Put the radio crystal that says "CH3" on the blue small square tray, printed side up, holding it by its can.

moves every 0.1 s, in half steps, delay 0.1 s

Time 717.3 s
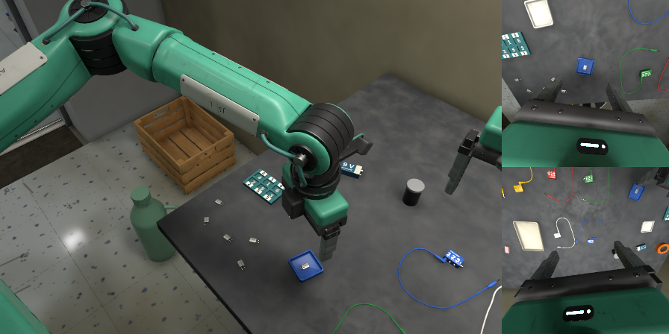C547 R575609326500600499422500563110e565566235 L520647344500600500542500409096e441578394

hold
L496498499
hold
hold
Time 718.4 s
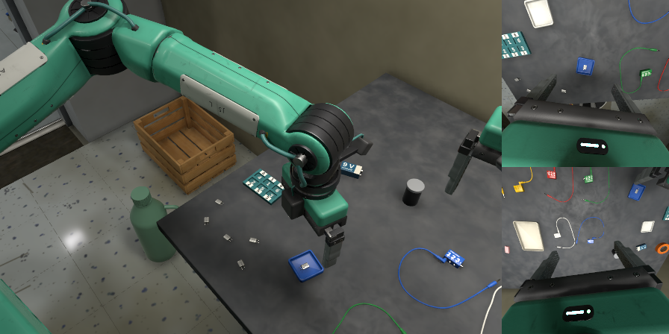C547 R575609326500600499422500563110e565566235 L520647344500600500542500409110e441578394

done
